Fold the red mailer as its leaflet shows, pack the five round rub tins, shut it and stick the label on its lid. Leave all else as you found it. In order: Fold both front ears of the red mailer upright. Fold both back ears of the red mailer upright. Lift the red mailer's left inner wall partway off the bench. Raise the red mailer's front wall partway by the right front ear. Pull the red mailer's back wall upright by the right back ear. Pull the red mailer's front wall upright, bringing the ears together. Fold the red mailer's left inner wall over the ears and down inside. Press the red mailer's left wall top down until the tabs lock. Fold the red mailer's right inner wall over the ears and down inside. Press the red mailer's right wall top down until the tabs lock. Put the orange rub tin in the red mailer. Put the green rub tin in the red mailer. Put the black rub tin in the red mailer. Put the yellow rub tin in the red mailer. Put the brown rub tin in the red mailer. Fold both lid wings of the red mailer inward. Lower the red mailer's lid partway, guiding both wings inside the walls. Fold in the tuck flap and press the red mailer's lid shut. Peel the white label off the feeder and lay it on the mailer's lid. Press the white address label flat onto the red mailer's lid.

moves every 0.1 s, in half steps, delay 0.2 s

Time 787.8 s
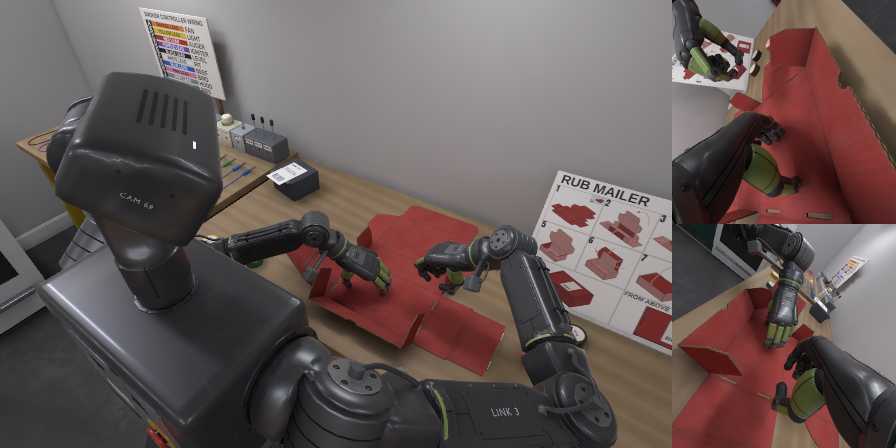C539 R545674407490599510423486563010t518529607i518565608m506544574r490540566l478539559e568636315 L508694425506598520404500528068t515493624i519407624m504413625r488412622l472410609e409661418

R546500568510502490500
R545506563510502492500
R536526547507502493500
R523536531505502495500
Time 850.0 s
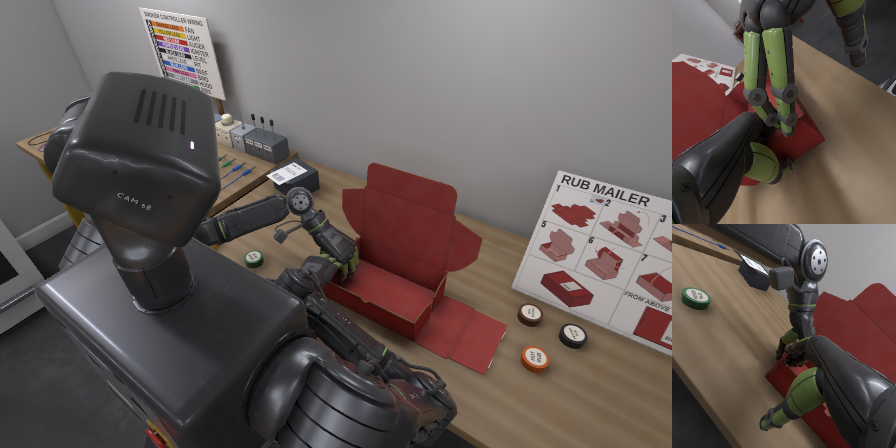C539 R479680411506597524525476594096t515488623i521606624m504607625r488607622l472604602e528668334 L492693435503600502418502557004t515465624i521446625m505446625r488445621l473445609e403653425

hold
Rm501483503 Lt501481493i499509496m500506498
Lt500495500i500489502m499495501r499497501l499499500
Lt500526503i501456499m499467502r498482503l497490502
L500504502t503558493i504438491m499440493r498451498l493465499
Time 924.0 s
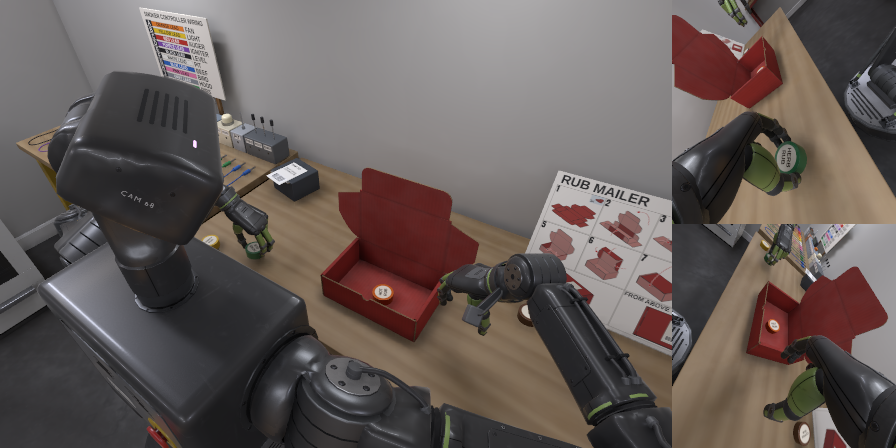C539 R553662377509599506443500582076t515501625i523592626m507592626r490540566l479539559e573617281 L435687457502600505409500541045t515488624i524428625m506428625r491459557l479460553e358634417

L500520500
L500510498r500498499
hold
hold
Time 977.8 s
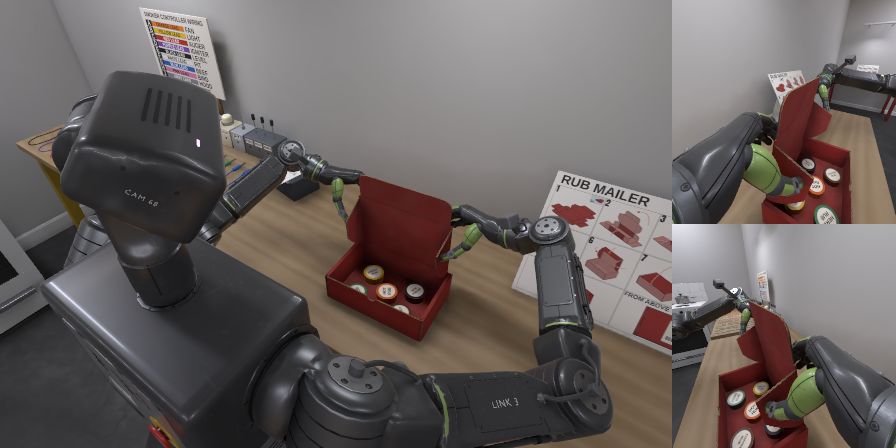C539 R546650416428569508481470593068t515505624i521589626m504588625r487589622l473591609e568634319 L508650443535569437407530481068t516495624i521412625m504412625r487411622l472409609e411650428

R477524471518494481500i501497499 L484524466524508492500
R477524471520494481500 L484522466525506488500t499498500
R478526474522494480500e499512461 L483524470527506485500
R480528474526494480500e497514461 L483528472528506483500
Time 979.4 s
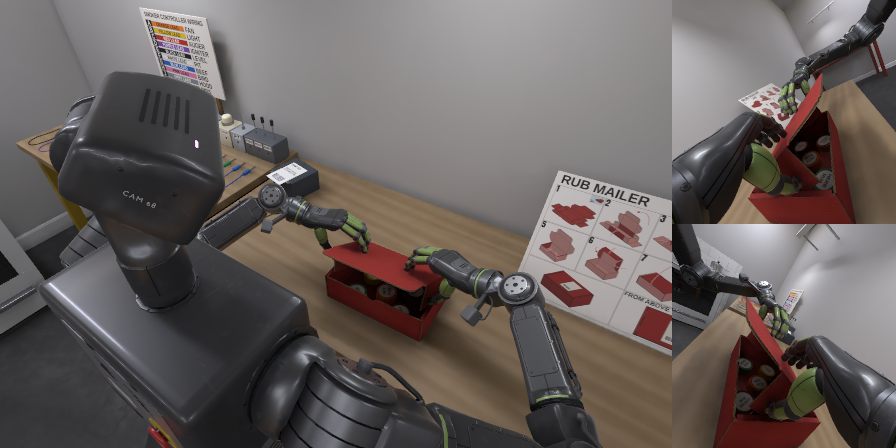C539 R536668403455583534452445569068t515505625i521588626m504588625r487589622l473591609e565645297 L499668429549583473418554517065t515493625i521413626m504413625r487417622l472415610e394664414

R555450480490516508500t499496499r500506500 L470456553497490506500t500507500i500493500m500493500r500492500l501496499
R538448481478522508500l500502499 L510470555511498516500t500514498i500486499m500484500r500484500l499482493
R517450483468528508500e524438478 L549486554523504529500t500513498m500485500l500486494
R505454485462530507500 L574496548530510534500t500509499r500491499l499489495
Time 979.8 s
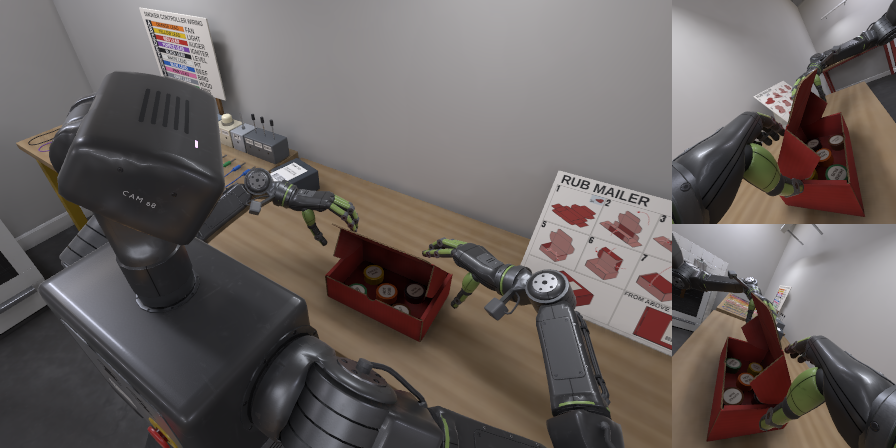C539 R548659399454582535462447575096t516488623i521606624m504606626r487605622l472604603e567639292 L492659439550582473416554508076t514499625i521408626m504408625r487410622l473412609e390659417

R494458487460528507500 L584504538534512535500i500497499m500497500r500494499l500496498
R486462489460528507500 L590514529537516533500
R484462489460528507500 L592522519534518527500i500498500r500498500
R479462490458526506500 L590538496526522515500
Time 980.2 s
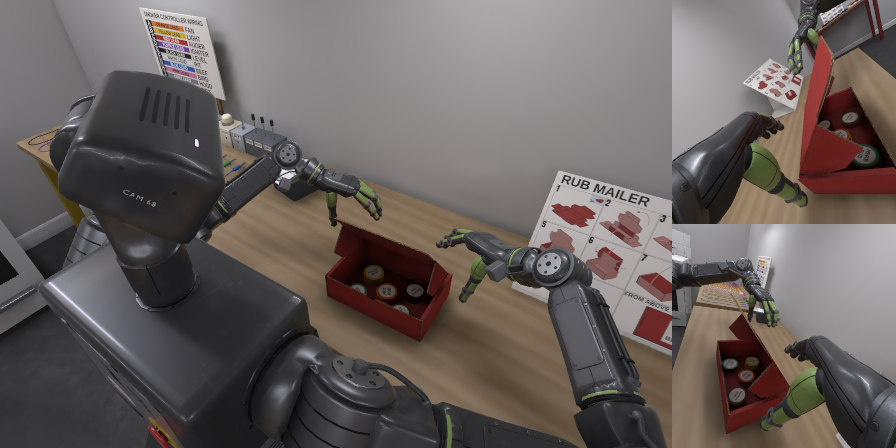C539 R550650396456587521481468593096t515488623i521606624m504606626r487607622l472605602e572627289 L505659450528595488407530522096t514512623i521396625m504394625r487395621l472396602e409647430

R477464494458526506500 L582552475518526501500
R471464501460528507500 L570564464513526494500
R462466509460526507500 L553566465508522491500
R442472526464522506500 L527564473503514494500
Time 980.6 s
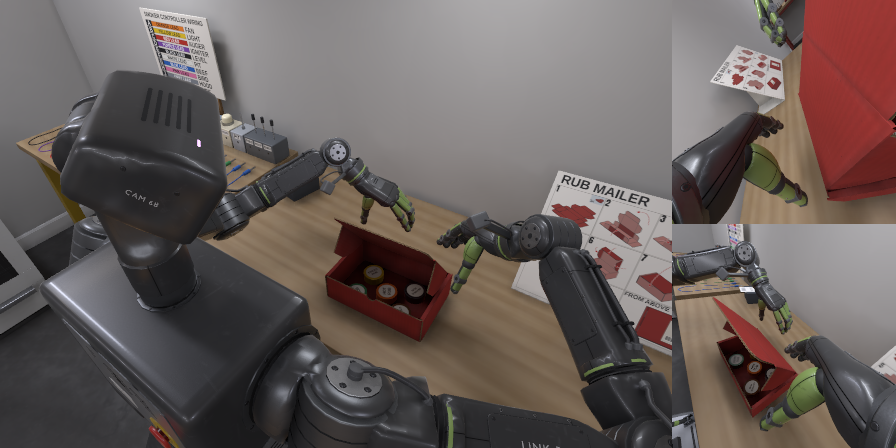C539 R546643393454589503501498600096t515488623i521606624m504606626r487607622l472605602e575619294 L524667451515599503410512541096t515512623i521394624m504393625r487393621l472396602e431640430

R425482543473518503500 L505552483
R414494555486510501500e489490594 L497528493
R409500562494504501500e483494592 L497508495500500498500
R411504565e478500587
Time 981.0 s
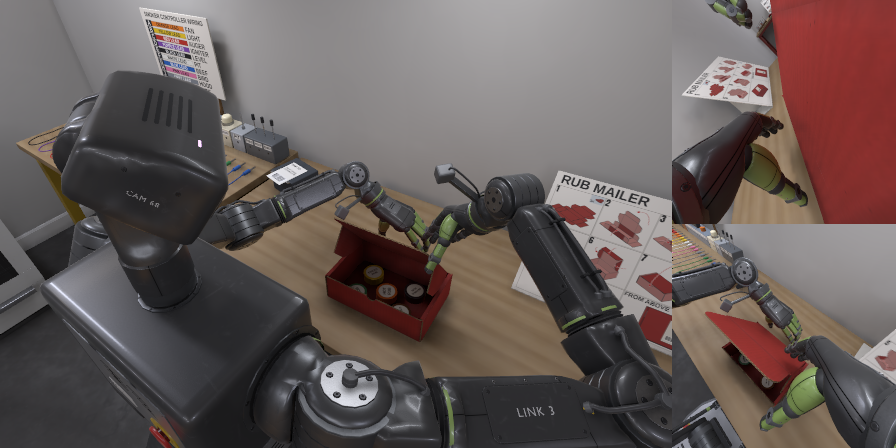C539 R535638397450586488517523596096t515488623i521606624m504606626r487607622l472605602e575615309 L532680445518598505415513551096t515512623i521394624m504393625r487393621l472396602e437644425

R418506558e472504582
R451502534e483502546
hold
R500498498
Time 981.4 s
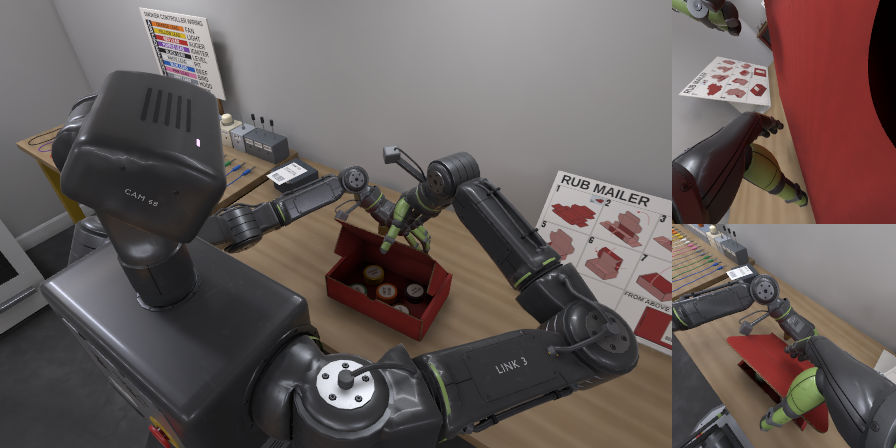C539 R517639411449585486519526595096t515488623i521606624m504606626r487607622l472605602e570614328 L532681445519598505415514551096t515512623i521394624m504393625r487393621l472396602e437645425

hold
hold
hold
hold
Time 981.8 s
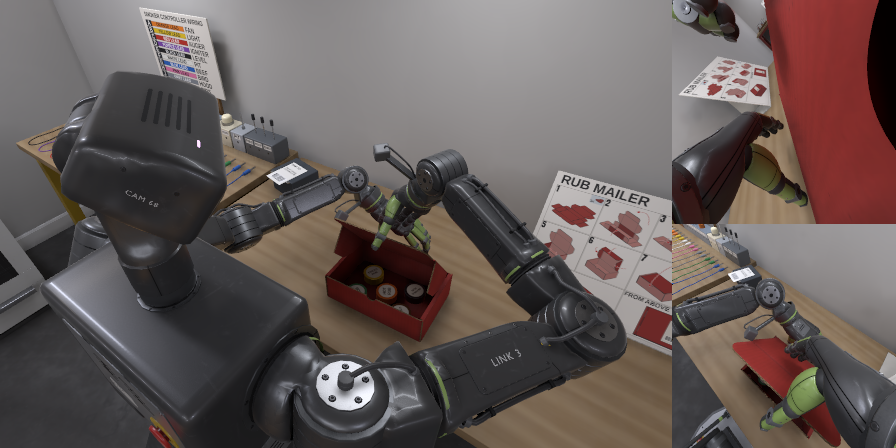C539 R515639412449585487519526595096t515488623i521606624m504606626r487607622l472605602e570614330 L532681445519598505415514551096t515512623i521394624m504393625r487393621l472396602e437645425

Re495516505
Re490536508
Re483550515
Re478556518
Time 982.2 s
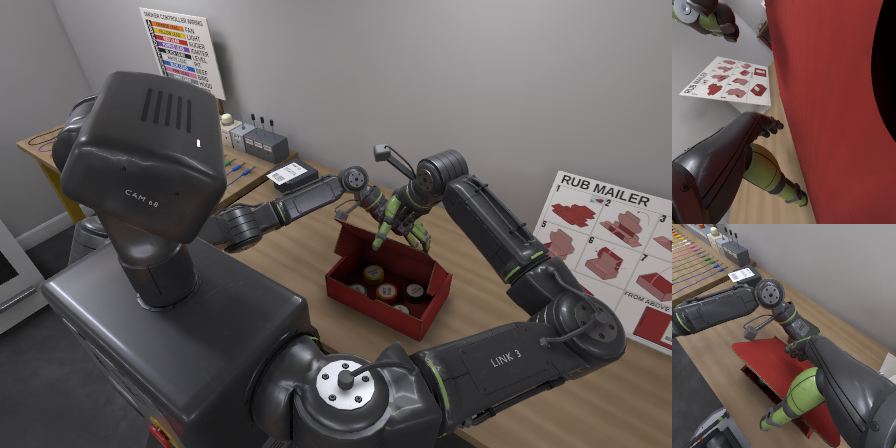C539 R515639412449585487519526595096t515488623i521606624m504606626r487607622l472605602e569615330 L532681445519598505415514551096t515512623i521394624m504393625r487393621l472396602e437645425

R496498499e474556520
Re472554519
Re472546519
hold
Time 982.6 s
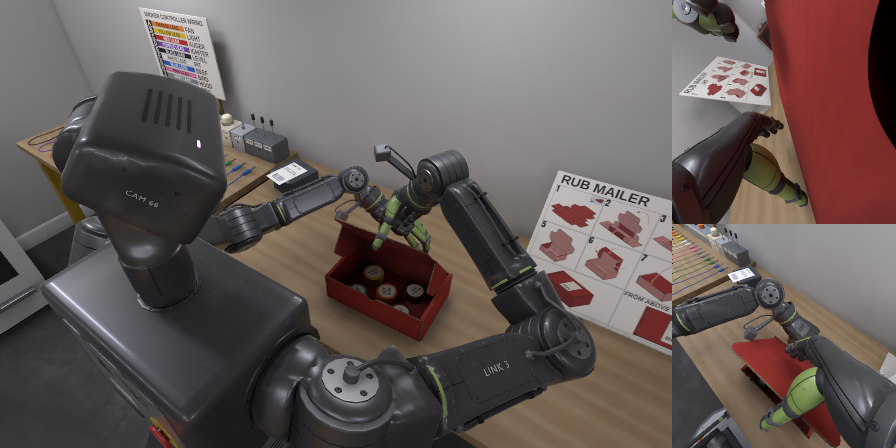C539 R515639412449585487519526595096t515488623i521606624m504606626r487607622l472605602e565626333 L532681445519598505415514551096t515512623i521394624m504393625r487393621l472396602e437645425

Re491512506
hold
hold
hold
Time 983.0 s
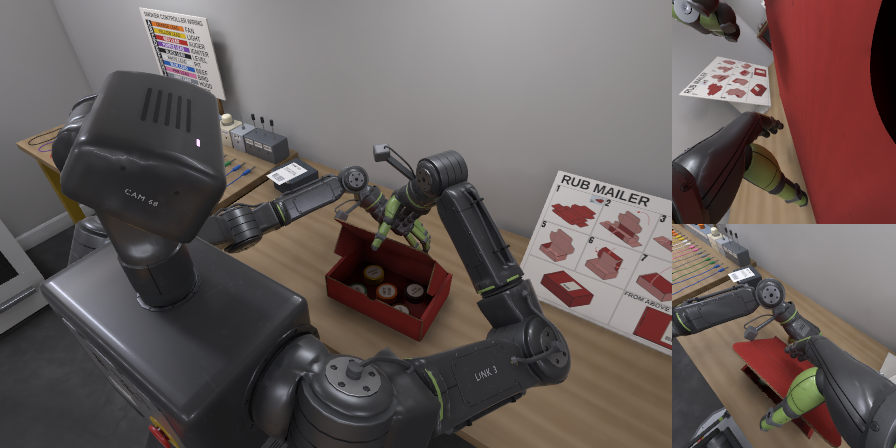C539 R515639412449585487519526595096t515488623i521606624m504606626r487607622l472605602e561633336 L532681445519598505415514551096t515512623i521394624m504393625r487393621l472396602e437645425

hold
R507506507 L494498491
R513514517 L489498482
R509520516500498500500 L489498484
R504520509 L490498488
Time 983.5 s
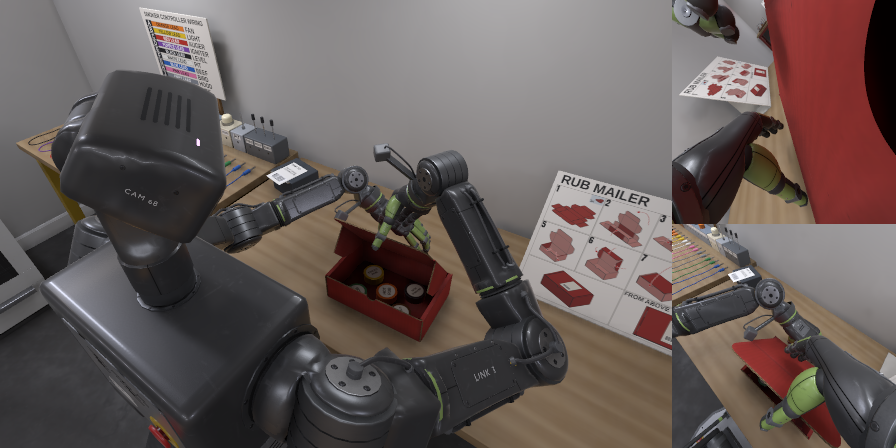C539 R516639413449585487519526595096t515488623i521606624m504606626r487607622l472605602e561633336 L532681444519598505415514551096t515512623i521394624m504393625r487393621l472396602e437645425

R501518504 L494496491
R502516500 L495498493t502501500
R498518498506502499500t497505502 L497498493
R495522493513502496500t496508503 Lt505501500
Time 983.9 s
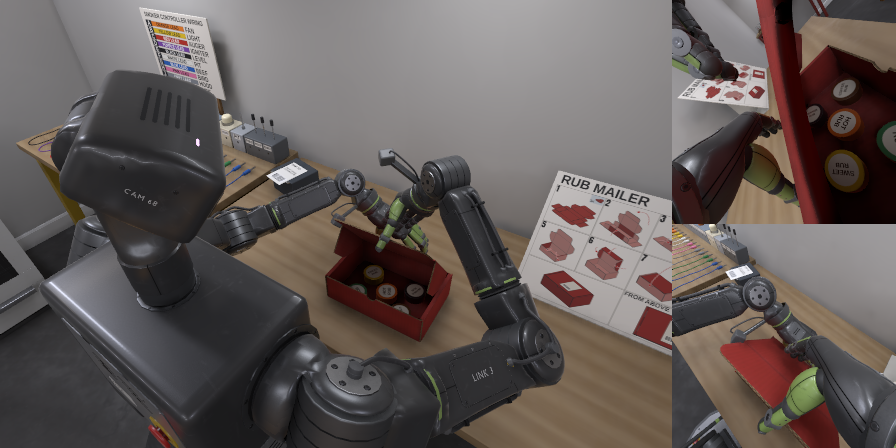C539 R517643415449585486518526595096t517484622i521606624m504606626r487607622l472605602e560634336 L530681442519598505415514551096t513511623i521394624m504393625r487393621l472396602e434647425

R492528486521500494500t494512504 L497498493t506501500i501500500
R491530484526500493500t493516506 L497498493t507501500
R492528486525498486500t491519506 Lt508502500
R495526493520498477500t490522507 Lt508501500
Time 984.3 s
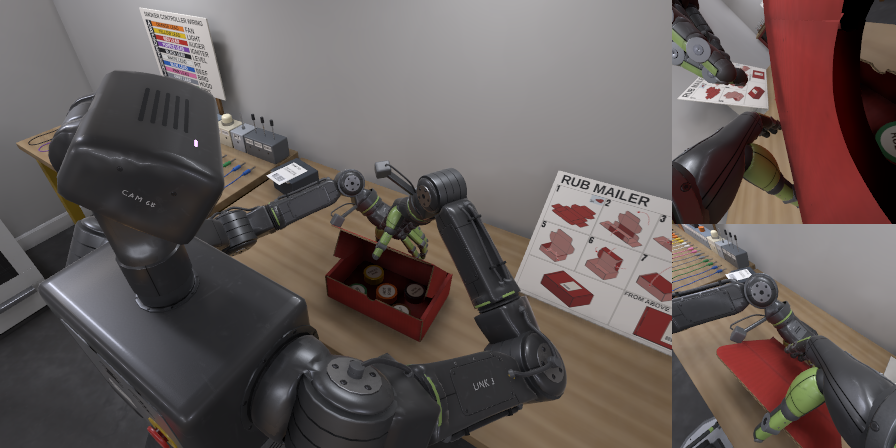C539 R516647414451587494519518597096t521476619i521606624m504606626r487607622l472605602e561638331 L530681442519598505416514552096t511511623i520394624m504393625r487393621l472396602e434647424

R495532493520500471500t489525508 Lt509501500i503499500
R494536491522500469500t490527508 Lt510500501i504498500
R491542492528498469500t490530508
R491546494534494468500t492529507 L496504491498500500500i505498499
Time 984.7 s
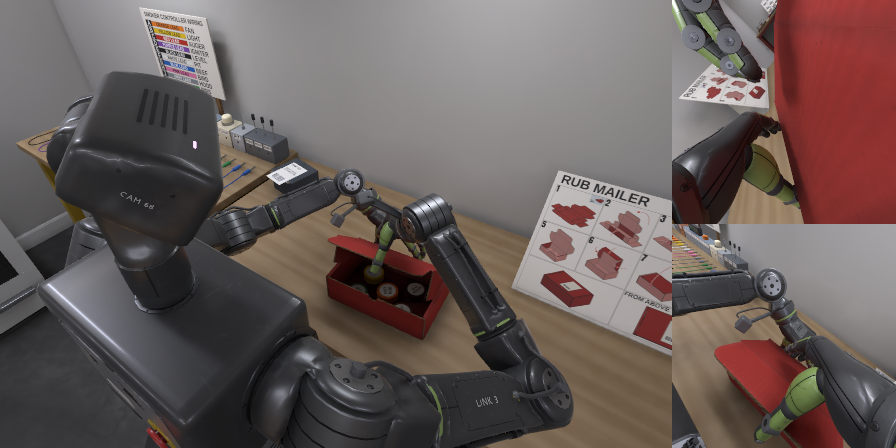C539 R514651411464593507519500598096t519476618i521606624m504606626r487607622l472605602e561643325 L530681442519598506415514551096t513513623i518396624m504393625r487393621l472396602e434647425

R489540494533488474500t496518503 Lt509498501i505498499
R489536494530486479500t498512502i500497501 L496502491t508497501
R492536501529482487500t500507501i501495502 L497504493t508497501i504497499
R495536507524478492500t501503501i502493503
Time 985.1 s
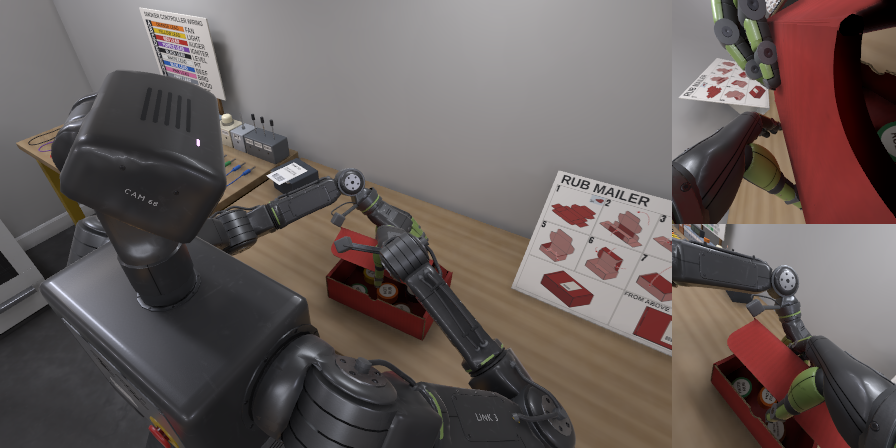C539 R514660410484595528514474596095t510499625i520610622m504608625r487607622l472605602e560649316 L530681442519598505415514551096t515514622i520396625m504393625r487393621l472396602e434647425

R496528511513474496500t501501500i502492503m500497500 Lt507497501i503496499
R496520511504470499500t501500500i502491504
R497516514504468501500t500501500i502490504 Lt506497501i502496499
R499514516504470501500t499501500i503489504
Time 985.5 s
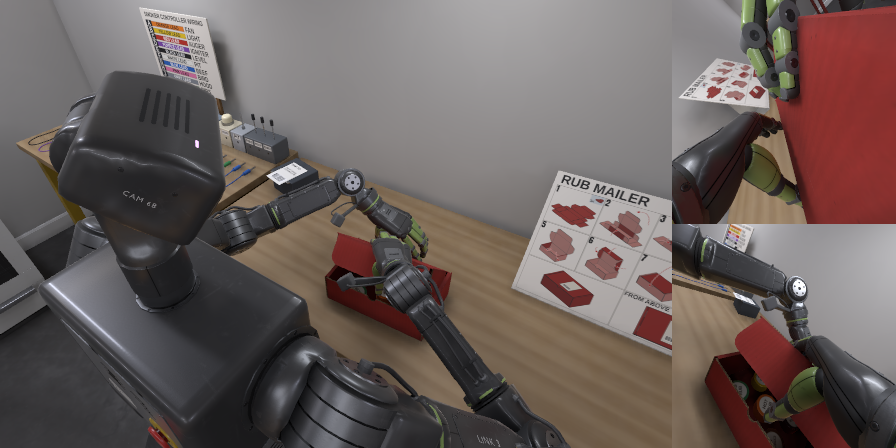C539 R513665411486590542501458591096t512497625i520611622m504607625r487607622l472605602e559652306 L530681442519598505415514551096t517513623i522396625m504393625r487393621l472396602e434647425

R498512510502480498500t497502500i503489504m501499501 L497502493t505497501
Ri504489504 Lt505496501i501497499
R496504499t495502500i504488504m500501500 Li500497499
Lt504496501i500498499
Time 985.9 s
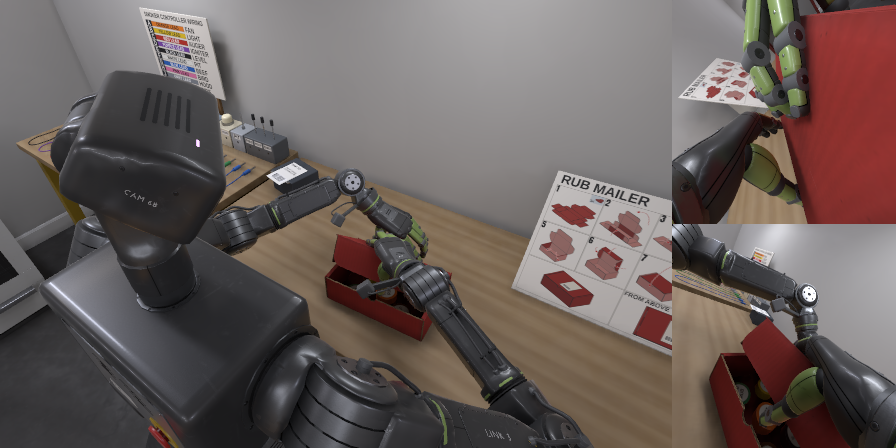C539 R513667415477587543484453587096t517491624i520609623m504606625r487607622l472605602e563647306 L530681442519598505415514551096t518513623i523394624m504393625r487393621l472396602e434647425

Rt494503501i504488504
Li500499500
Rt494504501i503488504 Lt503497500
Lt503498500i500501500
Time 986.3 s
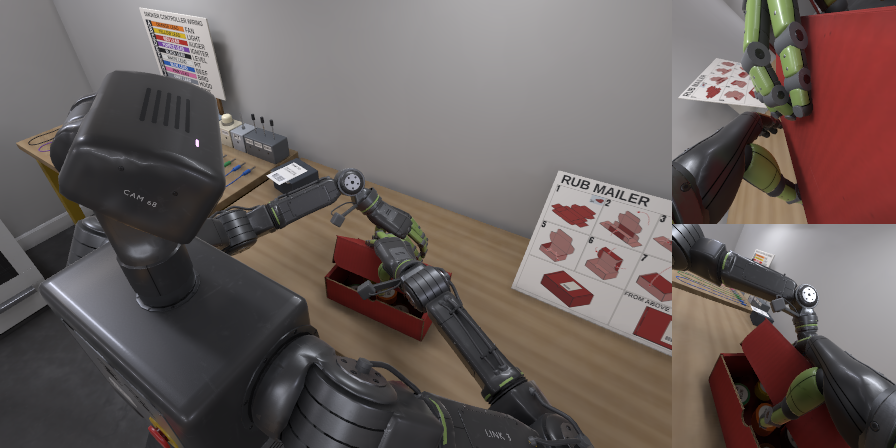C539 R513667415477587544483452586096t517490623i520607624m504606625r487607622l472605602e563647305 L530681442519598505415514551096t518511623i522393624m504393625r487393621l472396602e434647425

hold
Lt504498500
Ri502492502 Lt503498500
Ri501492502 Lt502499500
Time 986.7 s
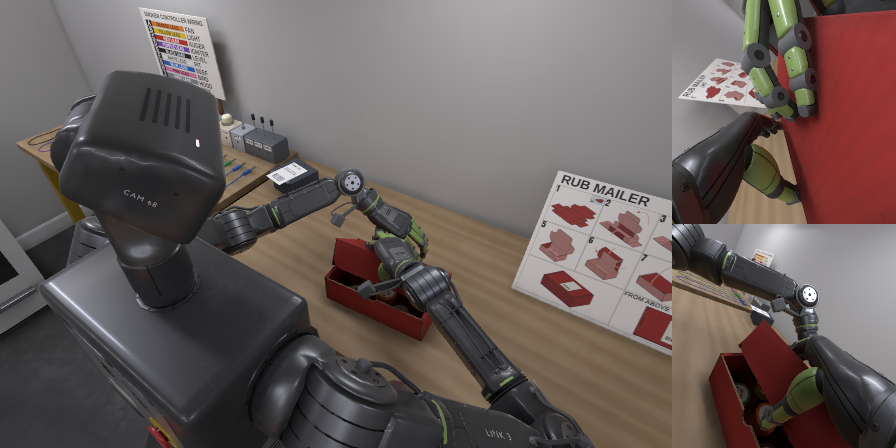C539 R513667415477587543483452586096t515488623i522604625m504606625r487607622l472605602e563647306 L530681442519598505415514551096t517509623i521396625m504393625r487393621l472396602e434647425

Ri501493502 Li500496498
Li500495498
R496504497496498499500t496504500i501496501 Lt502499500
Ri501497501 Li501495498
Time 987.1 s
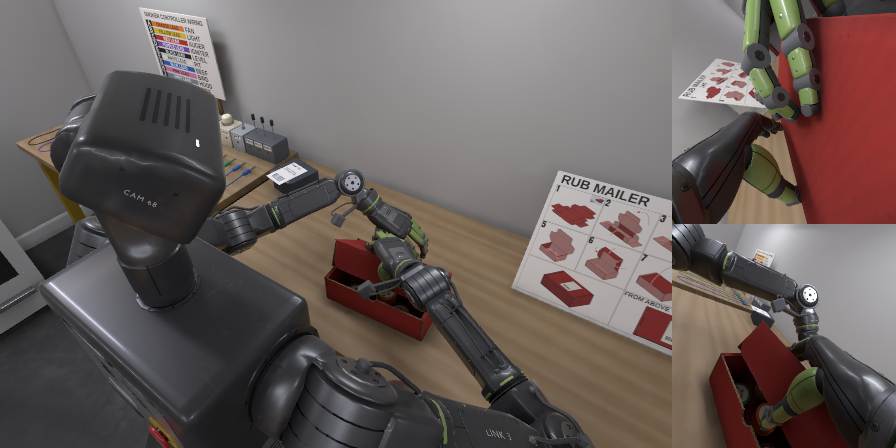C539 R513667415477587543482452586096t515488623i522602625m504606625r487607622l472605602e563646306 L530681442519598505415514551096t517508623i521397625m504393625r487393621l472396602e434647425

Ri501498501 Li501495498
Li501494498
Ri501498501
Ri500498501
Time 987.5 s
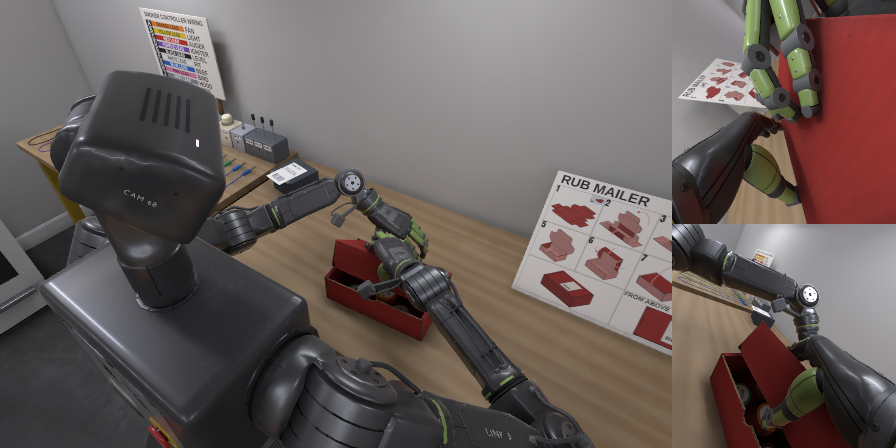C539 R513668415476587543483453586096t514490623i522603625m504606625r487607622l472605602e563646306 L530681442519598505415514551096t516507623i521396625m504393625r487393621l472396602e434647425

Rt497502500
Ri500498500 Li501500500
R498500500t498502500i501498500
Ri501498501 Li501501500
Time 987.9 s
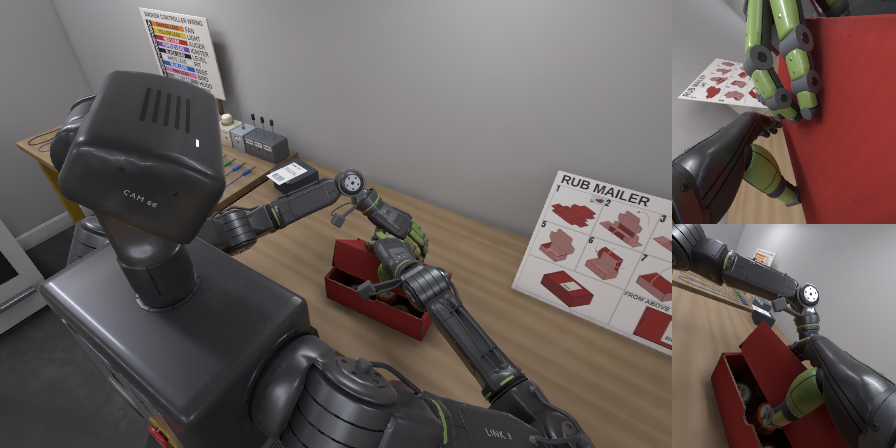C539 R513668415477587543482453587096t514491623i521604625m504606625r487607622l472605602e563646306 L530681442519598505415514551096t516507623i521391623m504393625r487393621l472396602e434647425

Ri501497501 Li501501501
Rt498501500i500498501 Li501501501
Li501501501
Rt498502500 Li501502501
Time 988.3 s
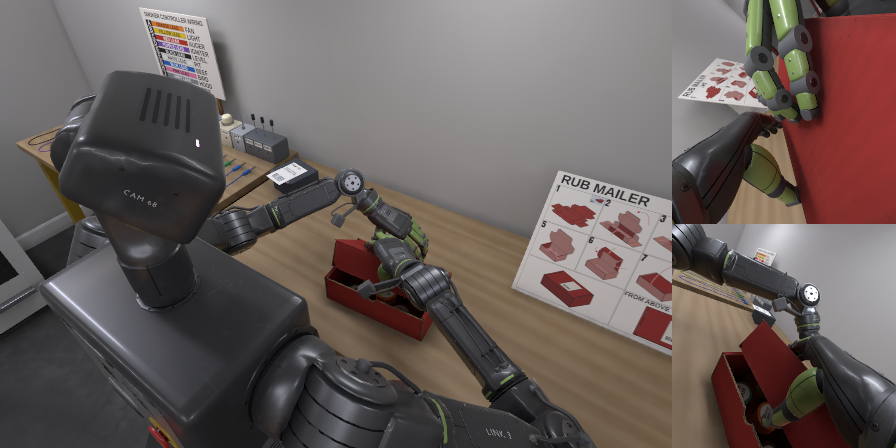C539 R513668415477588542482454587096t515492623i521605624m504606625r487607622l472605602e564646306 L530681442519598505415514551096t516507623i521392623m504393625r487393621l472396602e434647425

R498500500 Li501502501
R497508506487496495500 Li501503501
R496520511471494493500
R494522513467494492500e509468559
R493522507469496492500i501493503
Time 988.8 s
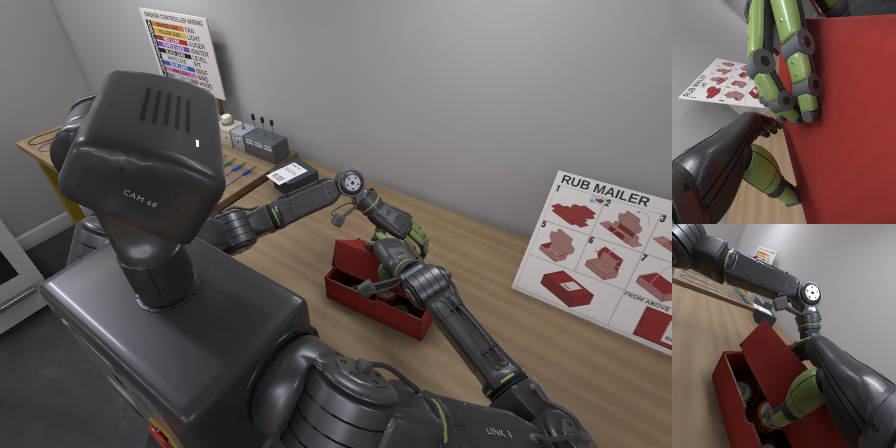C539 R513669415477589539481457588096t516492623i521607624m504606625r487607622l472605602e564645308 L530681442519598505415514551096t516508623i521393624m504393625r487393621l472396602e434647425

R491520502473498493500i502492503
R492516501475500493500i501492503
R491518496475500493500t496503501i501491504
R491520496475498493500i501490504m500498501
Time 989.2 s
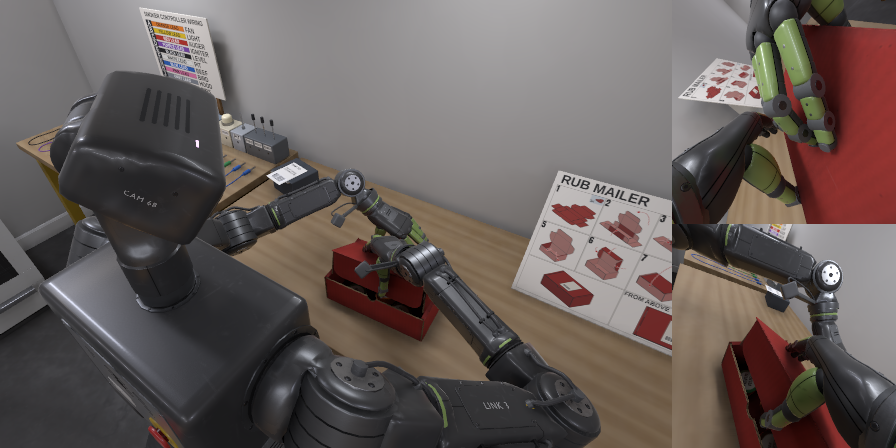C539 R512672416480596522478474594096t516490623i521609623m504607625r487607622l472605602e565640318 L530681442519598505415514551096t516508623i521394624m504393625r487393621l472396602e434647425

R491516494479498494500m501497501
R491514492480498496500t494506501i500491503 Li501502500
Rm501496502
R493508495490496498500t494505501m501495502 Li501503501
